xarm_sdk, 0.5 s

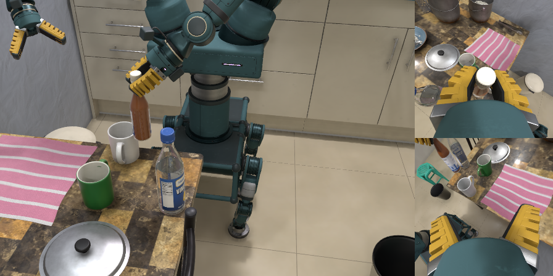R 438 -402 270, 52 52 -68, 62 -77 -11, 87. L 576 -99 275, 38 -72 -59, -88 -47 0, 20. Camera 1387 191 780, -78 -11 -62, -15 99 1
right.set_servo_cartesian([437.5, -402.2, 269.9, -170.8, -46.8, 32.2])
right.set_gripper_position(848)
left.set_servo_cartesian([575.8, -99.4, 275.0, 179.8, -54.2, -62.0])
left.set_gripper_position(197)

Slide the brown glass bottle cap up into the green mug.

right.set_servo_cartesian([437.4, -402.5, 269.9, -170.8, -46.8, 32.2])
left.set_servo_cartesian([590.9, -109.4, 276.9, 179.8, -54.2, -61.9])
left.set_gripper_position(18)
